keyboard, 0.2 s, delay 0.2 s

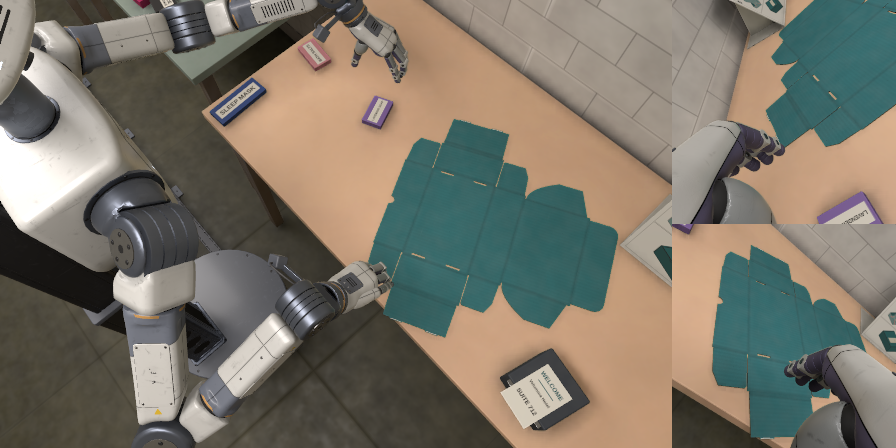R -35 950 249, 0 100 0, 75 0 66, 96, tips 15 -12 123, 21 106 124, 4 106 125, -13 107 122, -28 104 102. L 27 947 779, 0 100 0, -91 0 42, 96, tips 15 9 124, 21 -102 125, 4 -102 125, -13 -102 122, -28 -100 105. Camera 1933, -7 92 38, 100 7 0

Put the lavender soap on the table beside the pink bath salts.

R> f18 L> f17
